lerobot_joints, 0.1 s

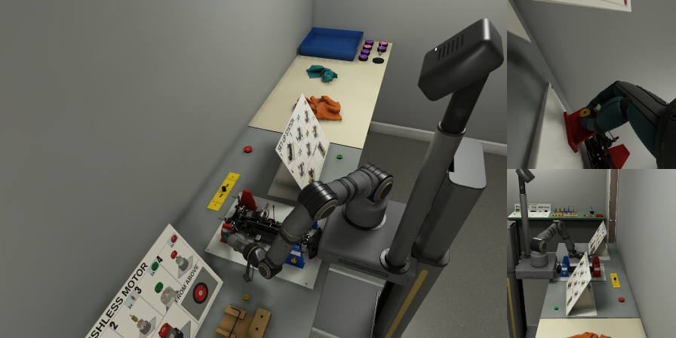R joints -60 63 -11 98 82 -73 -37, 498 220 48, 63 -47 -62, 71 1 71, 6, tips 9 27 104, 13 54 106, 6 37 53. Torso joints 583. Base. Camera 74 822 1066, 32 -66 -68, -92 -39 -6
{"j1.pos": -60.4, "j2.pos": 63.2, "j3.pos": -10.9, "j4.pos": 98.3, "j5.pos": 82.1, "j6.pos": -73.0, "j7.pos": -36.7, "grip.pos": 8, "thumb_x.pos": 8.8, "thumb_y.pos": 26.7, "thumb_z.pos": 103.7, "index_x.pos": 13.4, "index_y.pos": 54.0, "index_z.pos": 105.9, "middle_x.pos": 5.5, "middle_y.pos": 37.5, "middle_z.pos": 53.4, "t1.pos": 583.3, "forward.pos": 0.0, "left.pos": 0.0, "turn_left.pos": 0.0}

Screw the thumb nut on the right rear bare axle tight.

{"j1.pos": -60.2, "j2.pos": 63.4, "j3.pos": -10.9, "j4.pos": 98.2, "j5.pos": 82.2, "j6.pos": -72.9, "j7.pos": -36.7, "grip.pos": 11, "thumb_x.pos": 9.8, "thumb_y.pos": 23.7, "thumb_z.pos": 103.7, "index_x.pos": 13.1, "index_y.pos": 56.1, "index_z.pos": 105.3, "middle_x.pos": 5.5, "middle_y.pos": 37.5, "middle_z.pos": 53.2, "t1.pos": 583.3, "forward.pos": 0.0, "left.pos": 0.0, "turn_left.pos": 0.0}
